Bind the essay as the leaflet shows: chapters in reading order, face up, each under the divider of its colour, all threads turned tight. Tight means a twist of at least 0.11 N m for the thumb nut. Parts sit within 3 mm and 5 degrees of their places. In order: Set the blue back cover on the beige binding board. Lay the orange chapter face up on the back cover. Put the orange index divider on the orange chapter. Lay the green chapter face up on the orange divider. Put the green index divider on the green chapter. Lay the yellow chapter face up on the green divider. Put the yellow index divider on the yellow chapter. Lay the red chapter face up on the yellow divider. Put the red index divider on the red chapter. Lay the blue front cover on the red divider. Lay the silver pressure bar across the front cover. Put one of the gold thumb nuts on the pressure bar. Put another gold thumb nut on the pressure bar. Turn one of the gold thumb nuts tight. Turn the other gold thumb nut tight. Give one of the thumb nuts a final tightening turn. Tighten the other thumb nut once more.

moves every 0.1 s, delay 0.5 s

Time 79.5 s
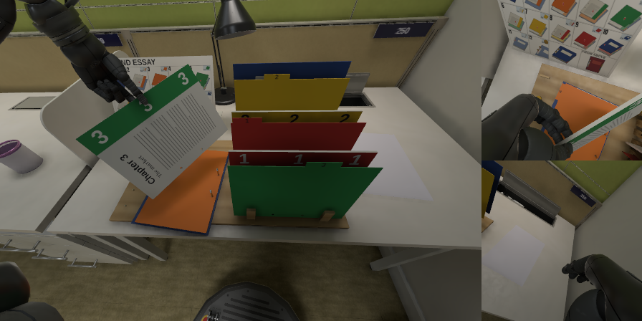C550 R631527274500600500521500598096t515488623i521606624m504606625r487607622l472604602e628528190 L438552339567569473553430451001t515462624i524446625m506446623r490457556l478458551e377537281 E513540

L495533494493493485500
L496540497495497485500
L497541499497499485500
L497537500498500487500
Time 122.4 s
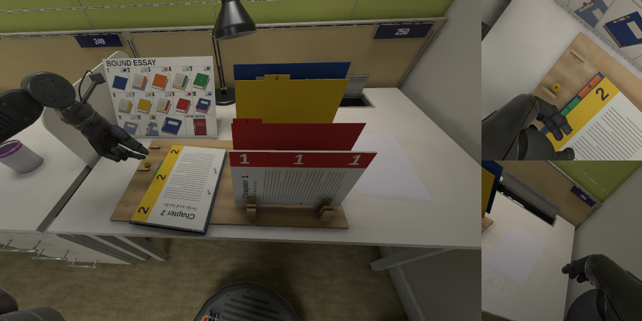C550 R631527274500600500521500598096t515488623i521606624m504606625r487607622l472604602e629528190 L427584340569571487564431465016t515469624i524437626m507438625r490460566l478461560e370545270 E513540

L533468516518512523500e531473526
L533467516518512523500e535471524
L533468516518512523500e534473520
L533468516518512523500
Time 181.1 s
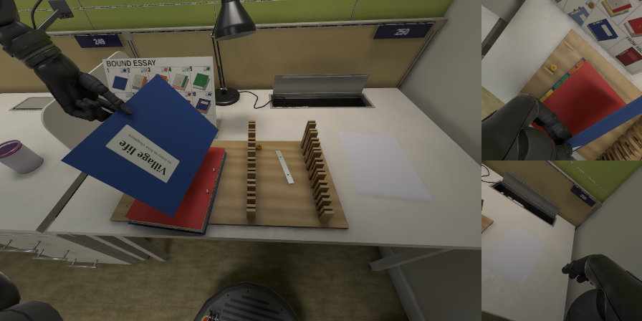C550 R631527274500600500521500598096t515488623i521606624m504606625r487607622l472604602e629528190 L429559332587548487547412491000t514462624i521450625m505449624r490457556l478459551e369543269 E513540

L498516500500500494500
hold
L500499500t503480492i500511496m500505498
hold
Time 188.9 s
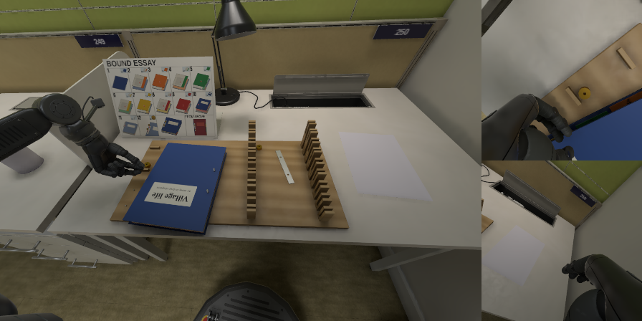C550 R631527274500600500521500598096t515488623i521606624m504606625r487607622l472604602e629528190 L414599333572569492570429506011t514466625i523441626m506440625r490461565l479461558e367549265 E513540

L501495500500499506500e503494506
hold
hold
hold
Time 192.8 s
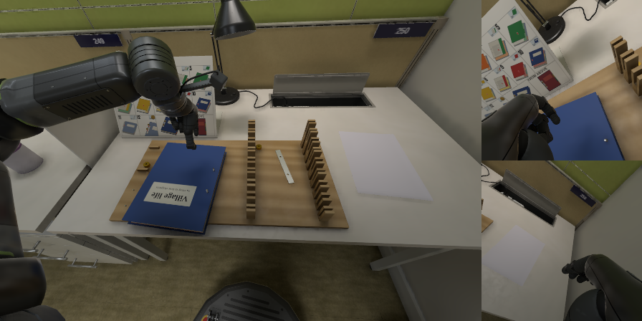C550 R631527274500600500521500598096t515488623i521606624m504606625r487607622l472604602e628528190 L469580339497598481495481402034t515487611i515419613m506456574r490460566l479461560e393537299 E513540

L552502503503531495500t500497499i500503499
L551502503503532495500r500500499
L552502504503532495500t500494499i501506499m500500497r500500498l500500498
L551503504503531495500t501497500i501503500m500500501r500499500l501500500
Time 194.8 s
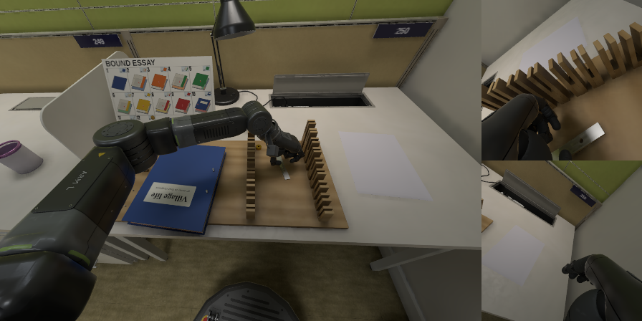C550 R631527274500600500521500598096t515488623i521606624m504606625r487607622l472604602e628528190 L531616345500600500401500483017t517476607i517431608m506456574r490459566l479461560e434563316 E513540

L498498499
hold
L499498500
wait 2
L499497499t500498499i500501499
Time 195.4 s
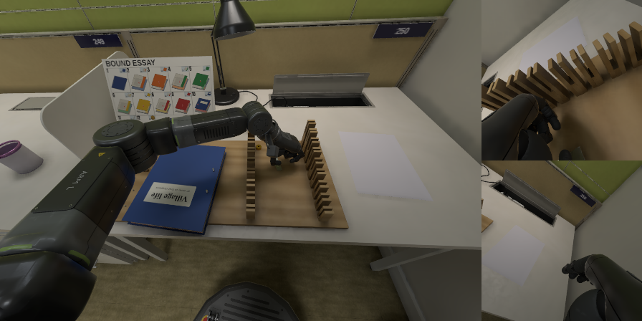C550 R631527274500600500521500598096t515488623i521606624m504606625r487607622l472604602e628528190 L531616345500600500401500483017t517476607i517431608m506456574r490459566l479461560e434563316 E513540

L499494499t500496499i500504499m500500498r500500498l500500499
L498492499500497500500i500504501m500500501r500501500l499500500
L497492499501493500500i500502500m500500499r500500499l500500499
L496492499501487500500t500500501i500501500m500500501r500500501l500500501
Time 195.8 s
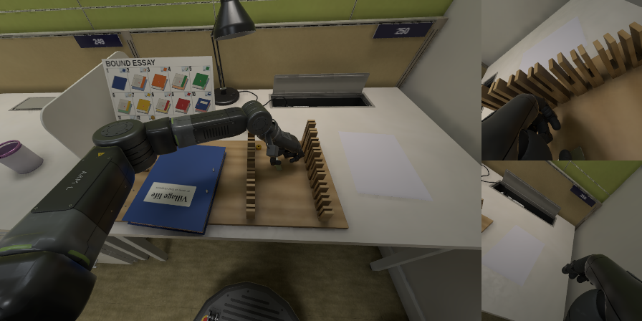C550 R631527274500600500521500598096t515488623i521606624m504606625r487607622l472604602e628528190 L531616345500600500402500483017t517476607i517431608m506456574r490459566l479461560e434563316 E513540

L494492500502482501500t501498501i501504500
L492493500502476501500t501497500
L492494499502473501500t500496499i500505500
L493495499503471501500t500496500
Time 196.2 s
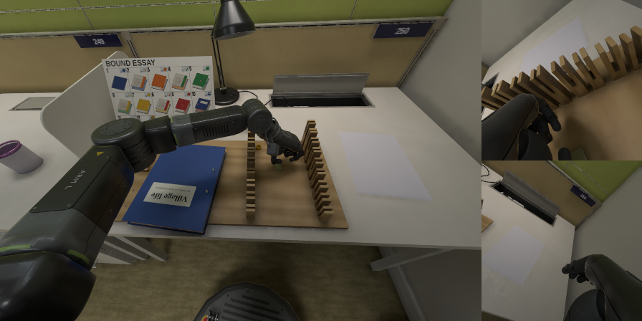C550 R631527274500600500521500598096t515488623i521606624m504606625r487607622l472604602e628528190 L531614345500600501402500478011t517472606i517435608m506457574r490460566l478461559e433562316 E513540

L493496499503471502500t500497500i500503500e509493502
L493497500502471502500t500498500e513494502
L493499500501470502500t500498500i500503500e517497502
L492503500501471503500t500497500e520500501
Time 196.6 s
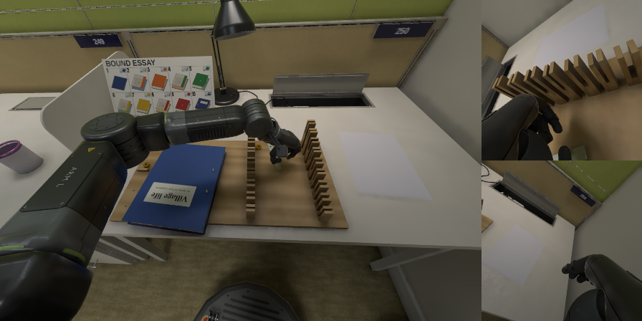C550 R631527274500600500521500598096t515488623i521606624m504606625r487607622l472604602e628528190 L529611345498600503412500452007t518470607i518438608m506457574r490460566l478461560e431558316 E513540

L493504500501471503500t500497500i501505500e523502501
L493505500501472503500t500497500i501505500e524503500
L493506499501475503500t500497500i501505500e523504500
L494505499501480503500i500504500
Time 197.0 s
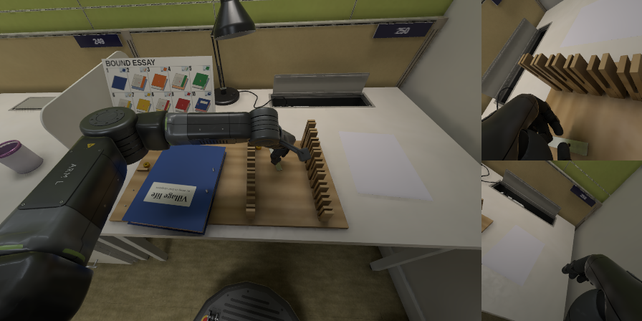C550 R631527274500600500521500598096t515488623i521606624m504606625r487607622l472604602e628528190 L525610345493600504445500416002t517466606i518441608m506457574r490460566l478461560e435556317 E513540

L495506500501486502500t500497500
L496504500500492501500t500496500
Lt500498499i500501499
L499499499500500500500t501498498i501503498m500500499r500500499l501500499
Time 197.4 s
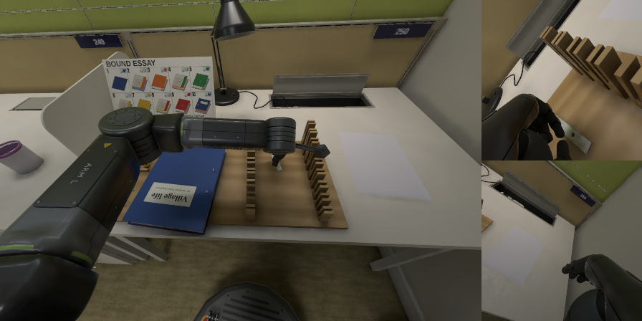C550 R631527274500600500521500598096t515488623i521606624m504606625r487607622l472604602e628528190 L522613345489599502478500402000t518463607i519446608m506457574r490460566l478461560e444558317 E513540

Lm500500497r500500497l501500497
hold
L499503499t500498499m500500497r500500497l500500497
L498508499m500500497r500499498
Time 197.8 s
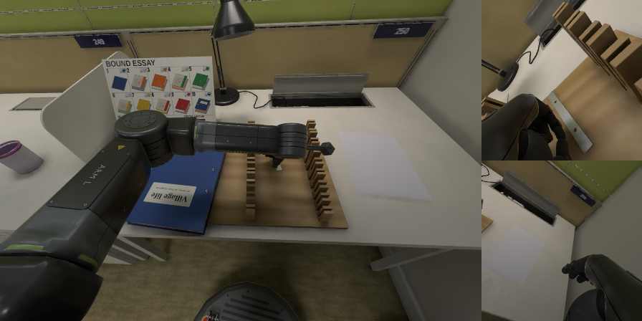C550 R631527274500600500521500598096t515488623i521606624m504606625r487607622l472604602e628528190 L521615345486599500497500400000t517460607i519448608m506457574r490460566l478461560e447559317 E513540

L497511499r500499498l500499498
L497510500
L499508500r500500499
L500505500
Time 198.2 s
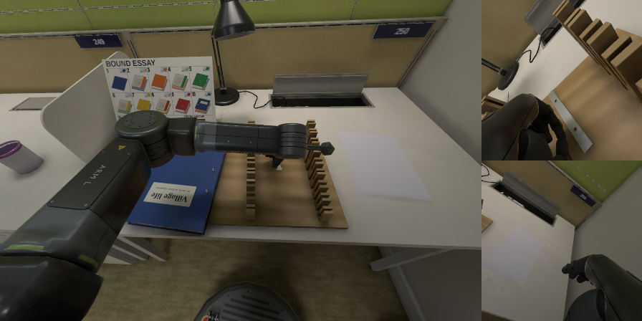C550 R631527274500600500521500598096t515488623i521606624m504606625r487607622l472604602e628528190 L521616345486599500496500400000t518460606i520449608m506457570r490460563l479461556e447559317 E513540

L503502500500500499500
L507501500500500498500
L511501501500500497500
L513501501500500496500t500499499
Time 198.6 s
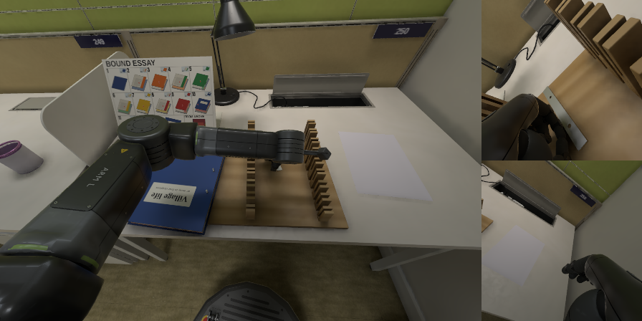C550 R631527274500600500521500598096t515488623i521606624m504606625r487607622l472604602e628528190 L520620345486599500496500400000t518460606i520449608m506457569r490459561l479460555e447562316 E513540

L515501502500500495500
L516500503499500495500e510500499
L516500504499500495500i500501499
L514500505500500495500
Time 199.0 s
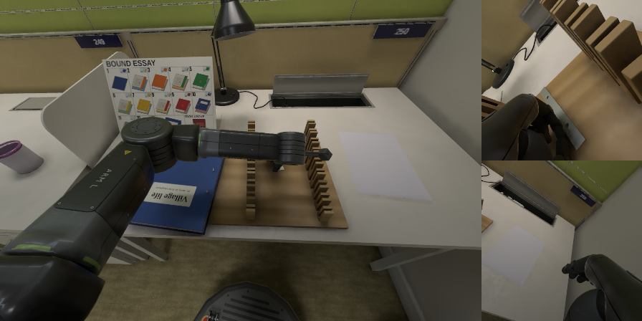C550 R631527274500600500521500598096t515488623i521606624m504606625r487607622l472604602e628528190 L523621346489599501496500400000t518460606i520449608m506457569r490459561l479460555e449563316 E513540

L511499504500501496500
L506497502500500497500
L502493500500500498500t500499500i500499500m500500501r500500501l500500501
L499488499t500501500i500496500m500500502r500500502l500501502
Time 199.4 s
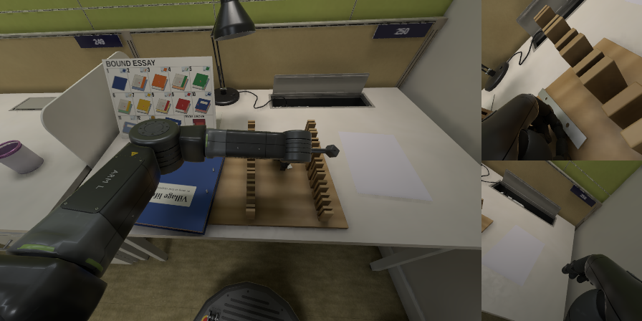C550 R631527274500600500521500598096t515488623i521606624m504606625r487607622l472604602e628528190 L531621348496600500497500400000t518461606i520449607m506457569r490459561l479460555e452563316 E513540

L498485499t500504500i499493500m500500505r500502503l500502503
L498486499r500501503l501501503
L498490499i499496501l500500502
Lm500500501r500500502
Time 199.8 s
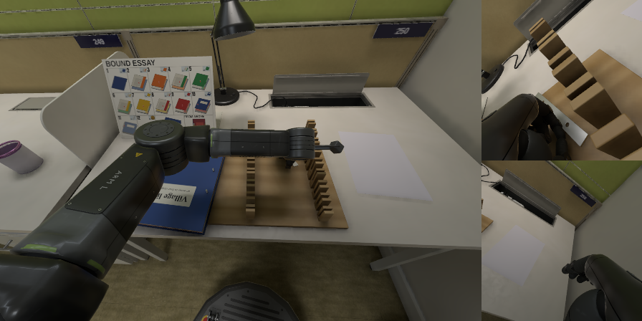C550 R631527274500600500521500598096t515488623i521606624m504606625r487607622l472604602e628528190 L534619349500600500496500400000t518461606i519448608m506457569r490459561l479460555e454564315 E513540

Lr500499501l500500501
Lt500499501
L499499500500501500500t500501501i500499500
L499497502500506500500t500501500
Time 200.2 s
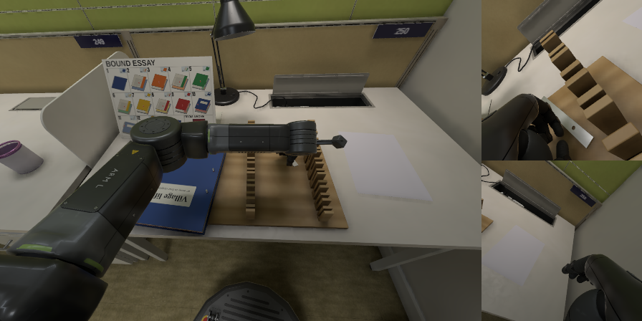C550 R631527274500600500521500598096t515488623i521606624m504606625r487607622l472604602e628528190 L534615348500600500496500400000t517464606i519442608m506457574r490460565l479461559e453562316 E513540

L498495504500512500500t500503500i499496500
L498493506500518499500t500503500e485493502
L497493508500522499500
L497492510500525500500t500504500i500497500
L497492512500527500500t500503500
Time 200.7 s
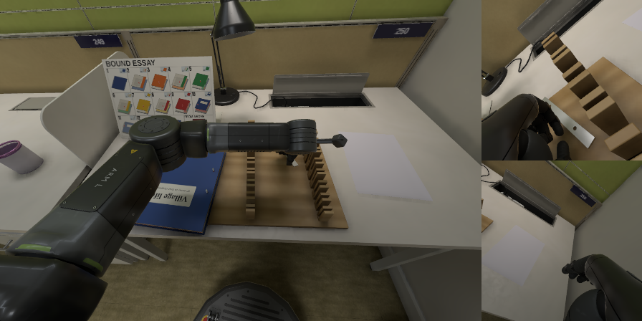C550 R631527274500600500521500598096t515488623i521606624m504606625r487607622l472604602e628528190 L533615349500600500493500400001t517465607i518441608m506457574r490459566l479461559e452561316 E513540

L497494513500527499500t500504501i500496500
L496499514500527499500t500502500
L496504514500526499500t500504500i499496499
L497508513501523500500e497504500
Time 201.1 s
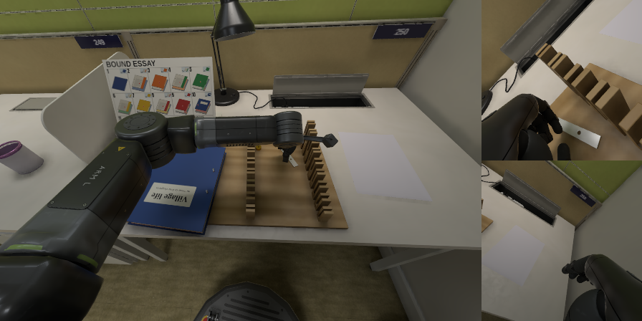C550 R631527274500600500521500598096t515488623i521606624m504606625r487607622l472604602e628528190 L533612353499600500457500409008t517469606i518436608m506457574r490459566l479461559e445559317 E513540

L498510509501517500500e501504500
L498510505500511500500
L498505502
hold
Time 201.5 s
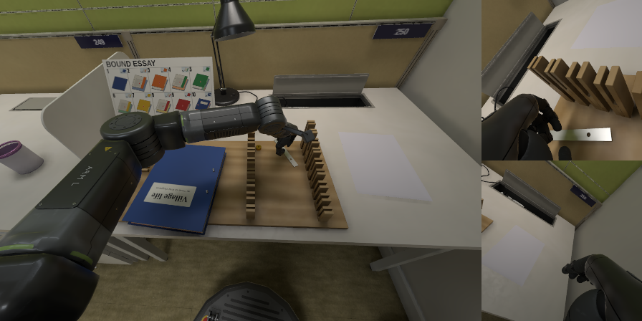C550 R631527274500600500521500598096t515488623i521606624m504606625r487607622l472604602e628528190 L532612359500600500429500429013t517472607i517432608m506457574r490459566l479461559e439560317 E513540

hold
hold
L501500499500503499500
L503501500500506499500
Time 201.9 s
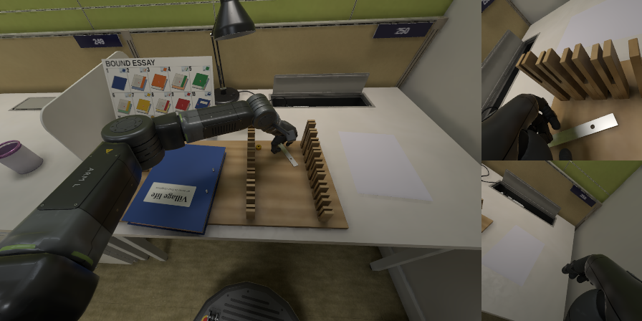C550 R631527274500600500521500598096t515488623i521606624m504606625r487607622l472604602e628528190 L531616361500600500418499443016t517475607i517431607m506457574r490459566l479461559e439562316 E513540

L504502500500508500500
L504502499500510500500i500501501
L504503499501510500500
L504504499501508500500t500499500i500501500
L503504499500506500500
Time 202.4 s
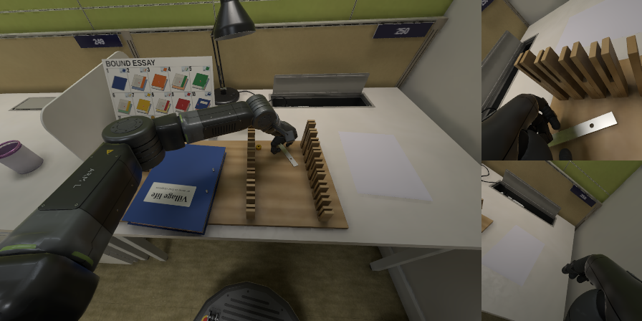C550 R631527274500600500521500598096t515488623i521606624m504606625r487607622l472604602e628528190 L532616361500600500416500445016t517475607i517431607m506457574r490459566l479461559e440562316 E513540

L501505500500504500500i500501499
L500505500500502500500i500501500
L500505499
hold
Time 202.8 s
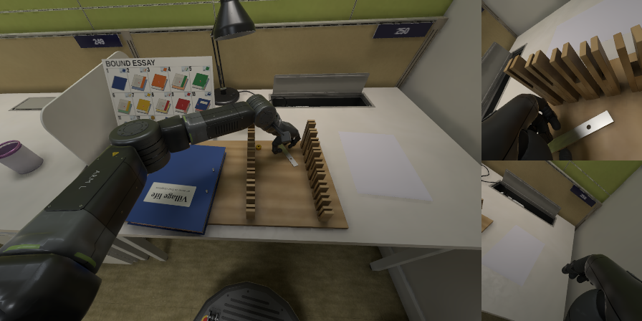C550 R631527274500600500521500598096t515488623i521606624m504606625r487607622l472604602e628528190 L534618361500600500409500459015t517475607i517432608m506457574r490459566l479461559e443564316 E513540

hold
Lt500498500i500503500
Lt500496500i501505500
Lt500496500
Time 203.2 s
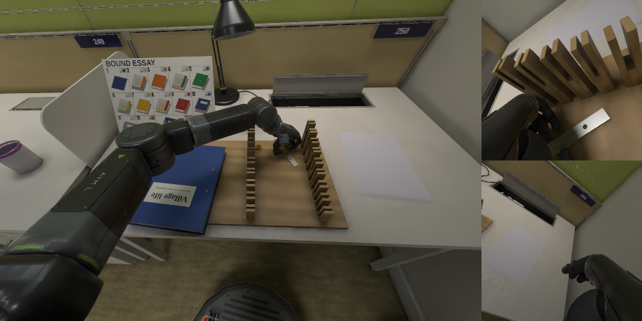C550 R631527274500600500521500598096t515488623i521606624m504606625r487607622l472604602e628528190 L535621361500600500407500462014t517474607i517432608m506457574r490459566l479461559e444566316 E513540

Lt500497499i501505500
Lt500498499i500505500
Lt500498500i500505500
Lt500501500i500501500
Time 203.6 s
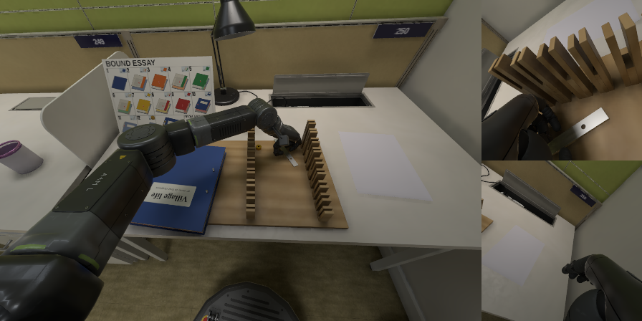C550 R631527274500600500521500598096t515488623i521606624m504606625r487607622l472604602e628528190 L535621361500600500407500462011t518472607i518435608m506457574r490459566l479461559e444566316 E513540

Lt500499499i500502499m500500499l500500499
Lt501497498i501503498m500500497r500500497l501499498
Lt500497499l501500497
Lt500496499i501505498m500500497r500500497l501500497
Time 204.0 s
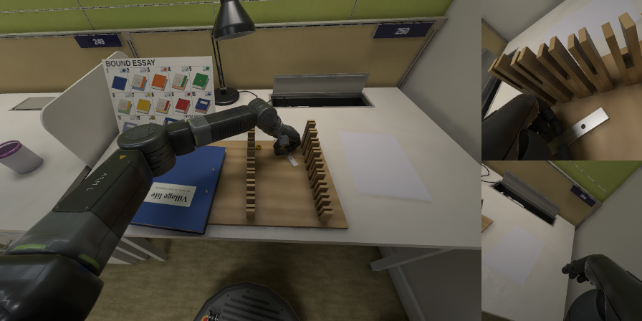C550 R631527274500600500521500598096t515488623i521606624m504606625r487607622l472604602e628528190 L535621361500600500407500462006t517469607i518440608m506457574r490459566l479461559e444566316 E513540

Lt500496498i501506497m500500497r500500497
Lt500495498i501507497m500500497l500500498
Lm500500497r499500497l500500498
L499497499
L499495499m500500497r500499497l500499498
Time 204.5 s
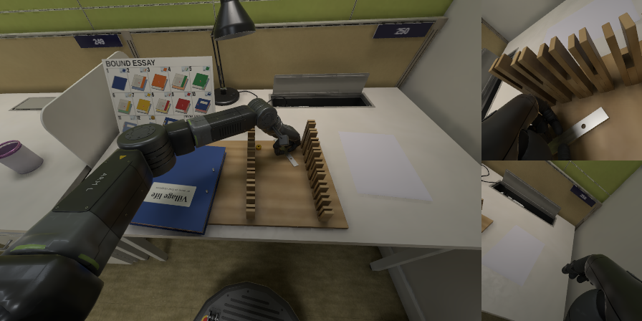C550 R631527274500600500521500598096t515488623i521606624m504606625r487607622l472604602e628528190 L535621361500600500407500462005t518468606i518440608m506457571r491460563l479461557e444566316 E513540

L499491500
L499486500m500500497r500499498l500499498
L498476499
L497465499e497480503
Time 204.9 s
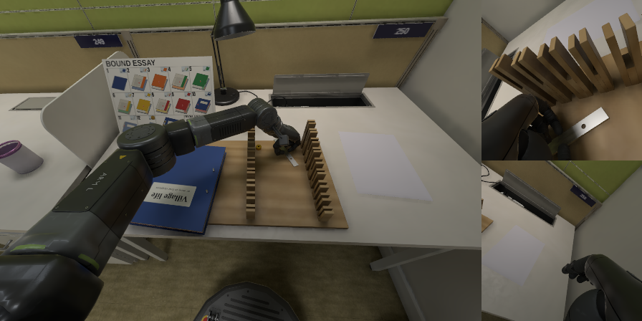C550 R631527274500600500521500598096t515488623i521606624m504606625r487607622l472604602e628528190 L535621361500600500407500462005t518468607i518440608m506457567r490460560l479461554e444566316 E513540

L496453500m500499499r500499499l500499499e496474503
L494446500e496472502
L492445498500501500500e495473501
L488448494499502500500e491476500
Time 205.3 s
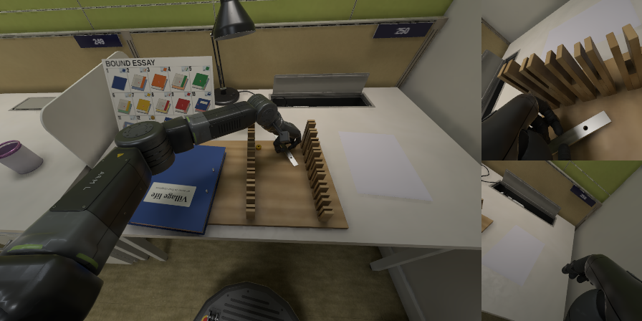C550 R631527274500600500521500598096t515488623i521606624m504606625r487607622l472604602e628528190 L535615361500600500407500462005t518468607i518440608m507457564r490459557l478460552e444564316 E513540

L478459488499504500500e480483499
L467471482499506499500e468490498
L457483476498508499500
L451491471497510500500
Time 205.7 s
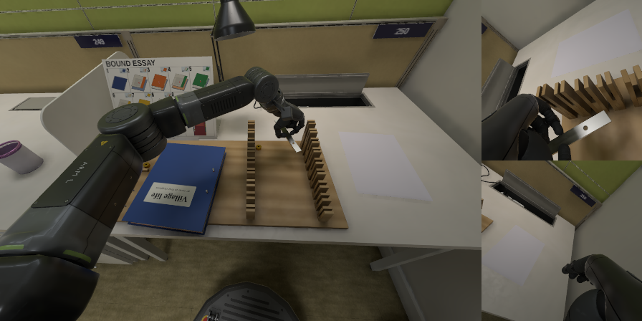C550 R631527274500600500521500598096t515488623i521606624m504606625r487607622l472604602e628528190 L532591361500600500407500463005t518468607i518440608m506456563r490458556l478459551e441552317 E513540

L448495469497511500500
L448498469497512500500
L447501470497513500500e454507481
L449504471496514500500e457507479
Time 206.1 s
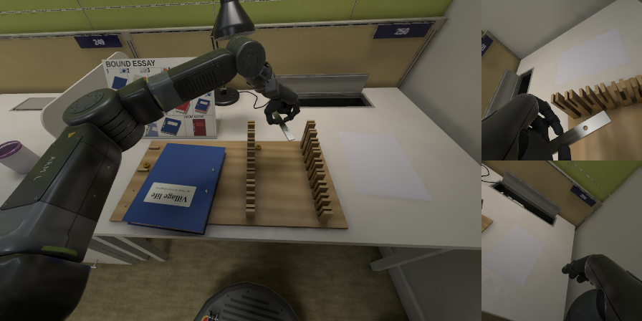C550 R631527274500600500521500598096t515488623i521606624m504606625r487607622l472604602e628528190 L518581353501600499404500472006t518468607i518440608m506456563r490458556l478459551e428547316 E513540

L451509473496514500500e462509478
L455516475496513500500e466511478
L463524480497510500500
L471533484498508500500
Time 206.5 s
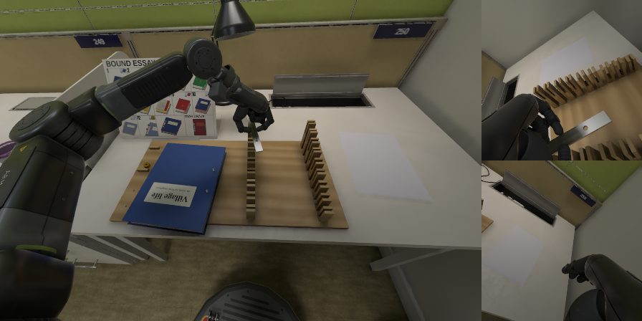C550 R631527274500600500521500598096t515488623i521606624m504606625r487607622l472604602e628528190 L499580341501600496401500487006t518468607i518440608m506456563r490458556l478459551e407550309 E513540

L477539487498506500500
L481541489498505500500
L484536492499504501500
L488528494
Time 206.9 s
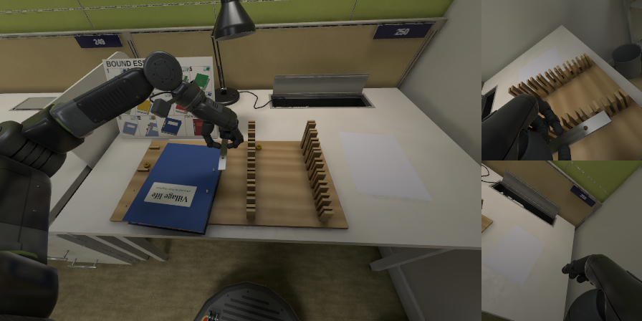C550 R631527274500600500521500598096t515488623i521606624m504606625r487607622l472604602e628528190 L479588330500600492400500506006t518468607i518440608m506456563r490458556l478459551e392555299 E513540

L493516496500501500500
hold
hold
hold
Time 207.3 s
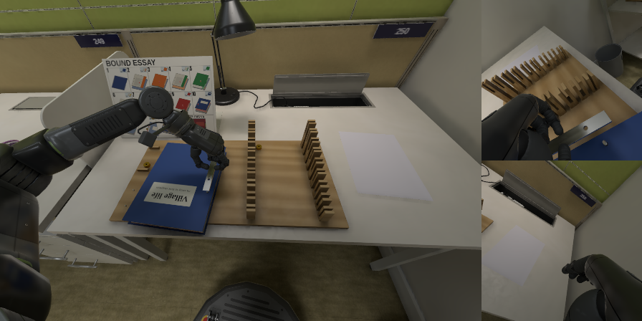C550 R631527274500600500521500598096t515488623i521606624m504606625r487607622l472604602e628528190 L472603326499599490401500513006t518468607i518440608m506456563r490458556l478459551e386561293 E513540

L499500499499500500500
L499502499
L499504499498499500500
L499505499498499500500
L499505499498499500500
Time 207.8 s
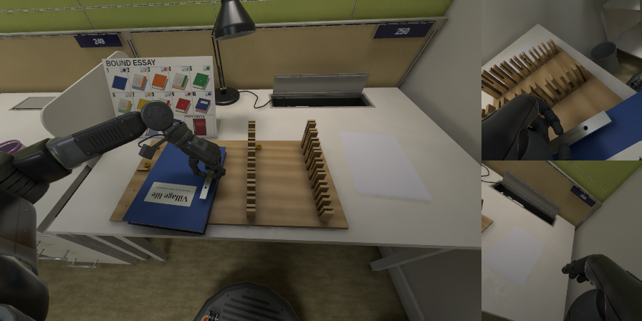C550 R631527274500600500521500598096t515488623i521606624m504606625r487607622l472604602e628528190 L471607325499599490401500514006t518468607i518440608m506456563r490458556l478459551e385562292 E513540

L500505499
L500505500
L499505500
L499505499e500498500
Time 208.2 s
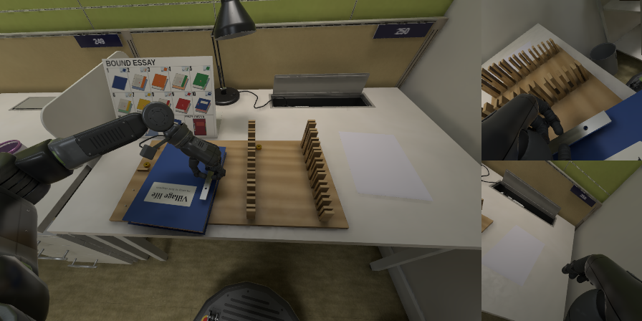C550 R631527274500600500521500598096t515488623i521606624m504606625r487607622l472604602e628528190 L470609325499599487401500513006t518468607i518440608m506456563r490458556l478459551e385563292 E513540

L499504499
L499502500
L499502499
L499501499
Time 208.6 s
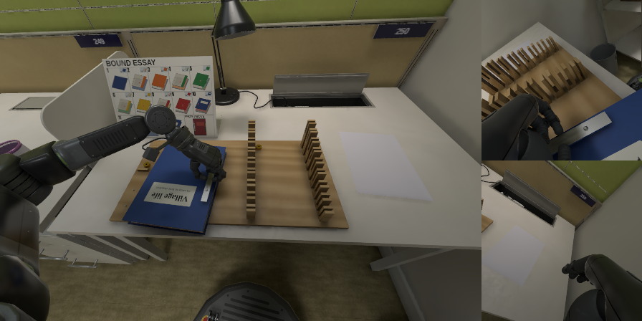C550 R631527274500600500521500598096t515488623i521606624m504606625r487607622l472604602e628528190 L471611325499599486401500512005t518468607i518440608m506456563r490458556l478459551e386564292 E513540

hold
hold
hold
Ri501500500r500494501l500499500
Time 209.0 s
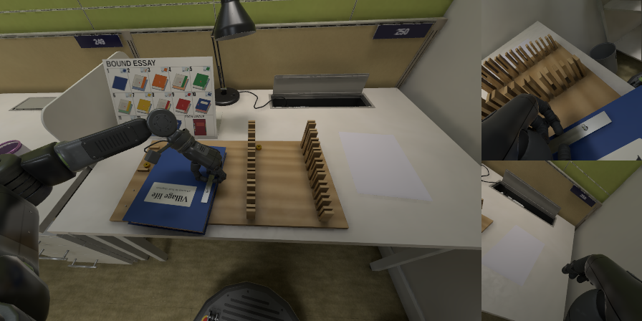C550 R631527274500600500521500598096t515488623i521606624m504606625r487607622l472604602e628528190 L470613325499599486401500512005t518468607i518440608m506456563r490458556l478459551e386564292 E513540

Ri502500500m501500500r500467498l502482507
Rm502500500r502439474l505451500
Ri502500500m502500500r502446453l507438474
Rr504471452l505458454
Rr502493474
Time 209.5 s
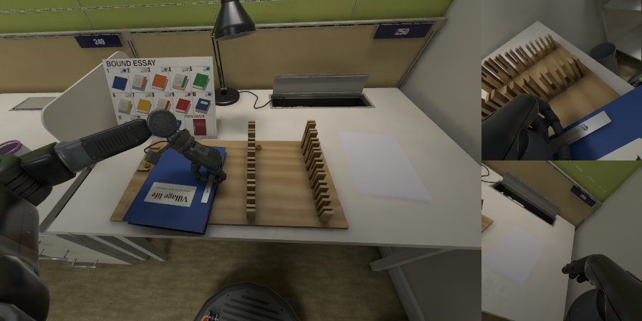C550 R631527274500600500521500598096t515488623i521606624m504606625r487605622l472604602e628528190 L470613325499599486401500512005t518468607i518440608m506456563r490458556l478459551e385564292 E513540

Rr500499492l501500481
Rr500500495l501501493
R497506502t500501500i500498501m500499500 Lt500497498i501504498
R494521506t500506502i500495502m500497501r500500496l500500498 Lt500499500i500501500
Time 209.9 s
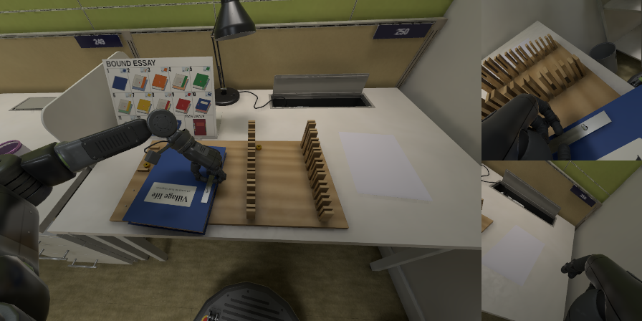C550 R631527274500600500521500598096t515488623i524605624m506606625r490540574l478538571e628528190 L470613325499599486401500512005t518468607i518440608m506456563r490458556l478459551e385564292 E513540

R492537511t500504501i500496501m500496500r500500499 Lt500501500i500499500
R489550516t500506502i500495501m500496500r500501499 L500499500t500502501i500498500
R485556519t500502500i500501499m500500499e510574539 L500496500t500503500i500497500
R484558520t500502500i500499500m500496500e501569533 L500490500t500505501i499494500m500500502r500501502l500501501
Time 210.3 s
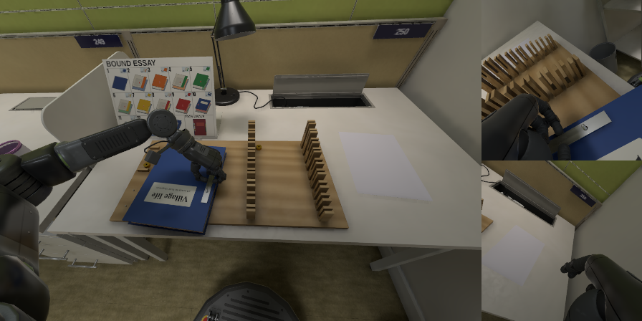C550 R630529275500600500521500598096t515488623i524604625m506606625r490540567l479540560e629529190 L470613325499599486401500512005t518468607i518440608m506456563r490458556l478459551e386564292 E513540

R482555519t500507501i500498500e496550519 L495482501501499500500t500506500i499493499m500500506r500500504l500501503
R474544523t500501500i500498500m500498500e497524510 L487475503501498500500t500503499i499495499r500501503
R469528526t500503500i500496500m500495500e500499509 L480468506502497500500m500500506r500501506l501501505
R467515525i500496500e501496520 L474467508502496500500m500500505
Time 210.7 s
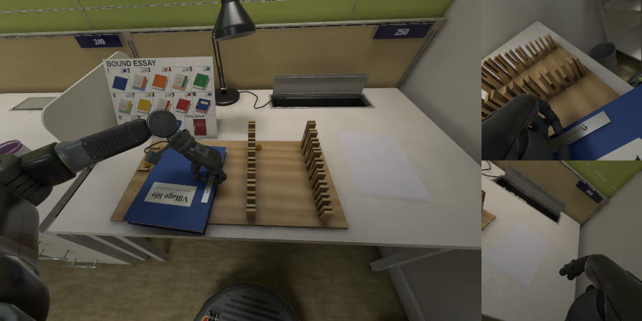C550 R626548281500600501521499598092t515494625i524599626m506602625r490540566l479539559e634554202 L471613325498599486401500512008t518470607i518438608m506456563r490458556l478459551e386564292 E513540

R466508525t500502500i500496500m500495500e498507537 L472469509501495500500m500501505r500501504l500500503
R461505529t500503500i500496500m500495500 L466472512502495500500l500500502
R455504534i500496500m500495500e490509558 L456476516503494500500r500500502l500500502
R451503536i500496500m500495500e489499556 L447485518503493500500
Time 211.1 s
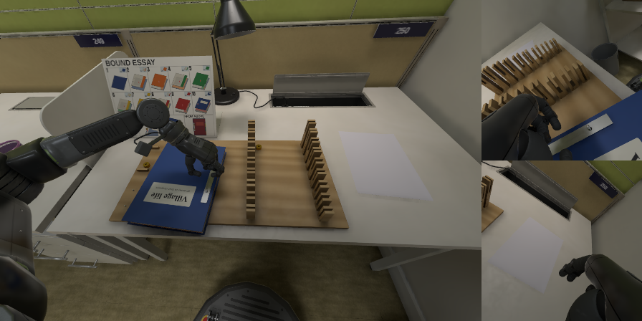C550 R616568291500600500521500598086t515497625i524597626m506598625r490540566l479539559e633566208 L466603326499599488400500510016t518475607i517431608m506456569r490459561l478460555e383560290 E513540

R449502537t500503500i500496500m500496500e487492553 L441493519504492500500t500501500
R451503536t500508500i500496500m500495500e482492551 L441501519504492500500i500499500
R452504535t500503500i500496500m500496500e479490549 L443505519504492500500
R452505536t500506500i500496500m500495500e475493548 L449507518504492501500t499500500
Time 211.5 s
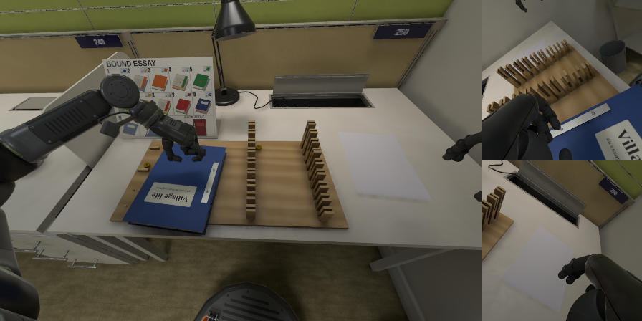C550 R597571305500600500521500598075t515501625i524591626m506591625r490540566l479539559e630570227 L448590333500600492400500500016t518475606i517431608m506457574r490460565l478461559e377555283 E513540

R452504537t500502500i500496500m500496500e469497548 L457507515503493501500
R452504537501500502500t500508500i500496500m500495500 L473505509502496501500
R452504538501500504500t500503500i500496500m500496500 L489501503
R454504540501500507500t500507500i500495500m500495500
